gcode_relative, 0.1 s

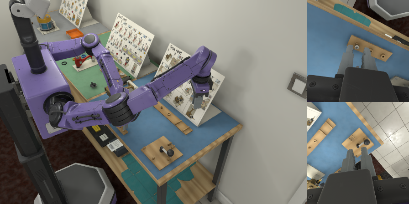R 540 -468 331, 0 0 -100, -42 -91 0, 15. L 334 -175 45, 0 1 -100, -37 93 1, 21. Base. Camera -10 -1050 1043, 38 64 -67, 86 -51 0

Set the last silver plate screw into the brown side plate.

T2 G91 G1 X0.0 Y0.0 Z0.0 A-0.1 B0.0 C0.3 S20.7
